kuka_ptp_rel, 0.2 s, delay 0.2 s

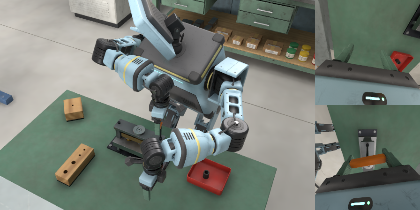R joints 145 -7 -94 85 118 -86 -21, 384 120 238, 0 -1 -100, 93 36 -1, 83. L joints 126 34 -89 71 -85 98 -44, 615 256 185, 0 0 -100, -99 -17 0, 78. Torso joints 394. Base. Camera 1128 655 1212, -58 -43 -69, -60 80 0

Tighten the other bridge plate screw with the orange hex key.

R: PTP_REL {A1 3.56, A2 -0.37, A3 -3.32, A4 0.15, A5 4.07, A6 3.06, A7 21.43}
R: GRIP(73.4)
L: PTP_REL {A1 0.22, A2 0.02, A3 0.07, A4 0.04, A5 0.04, A6 0.15, A7 0.04}
SET_torso({t1 -1.3})
